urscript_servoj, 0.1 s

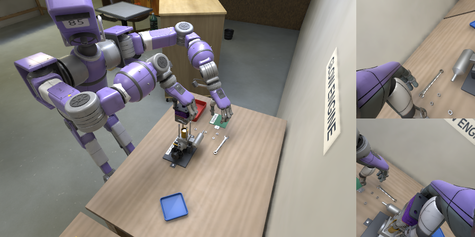R joints 120 10 -84 101 60 -90 80, 491 103 227, 0 -1 -100, 98 17 0, 50, tips 15 13 124, 21 79 125, 4 79 126, -12 79 122. L joints 124 66 -110 102 73 -44 30, 555 285 110, 0 0 -100, -97 26 0, 50, tips 15 -14 125, 21 -79 125, 4 -79 125, -12 -80 122. Torso joints 442. Base. Camera 876 -425 796, -46 58 -68, 79 61 -1
servoj([2.0969, 0.1689, -1.4605, 1.7666, 1.0479, -1.5783, 1.3946]) # right
rq_move(121) # right
set_thumb([0.015, 0.013, 0.124]) # right
set_index([0.021, 0.079, 0.125]) # right
set_middle([0.004, 0.079, 0.126]) # right
set_ring([-0.012, 0.079, 0.122]) # right
servoj([2.1568, 1.1502, -1.9274, 1.7863, 1.2720, -0.7617, 0.5251]) # left
rq_move(122) # left
set_thumb([0.015, -0.014, 0.125]) # left
set_index([0.021, -0.079, 0.125]) # left
set_middle([0.004, -0.079, 0.125]) # left
set_ring([-0.012, -0.080, 0.122]) # left
set_torso([0.442])
set_base([0.000, 0.000, 0.0000])

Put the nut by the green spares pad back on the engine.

servoj([2.0825, 0.1513, -1.4702, 1.7566, 1.0279, -1.5709, 1.4053]) # right
rq_move(161) # right
set_thumb([0.014, 0.040, 0.119]) # right
set_index([0.020, 0.063, 0.122]) # right
set_middle([0.005, 0.071, 0.124]) # right
set_ring([-0.012, 0.075, 0.121]) # right
servoj([2.1158, 1.1537, -1.9321, 1.7341, 1.3101, -0.6958, 0.4224]) # left
rq_move(121) # left
set_thumb([0.015, -0.013, 0.124]) # left
set_middle([0.004, -0.080, 0.125]) # left
set_base([0.000, 0.000, 0.0001])
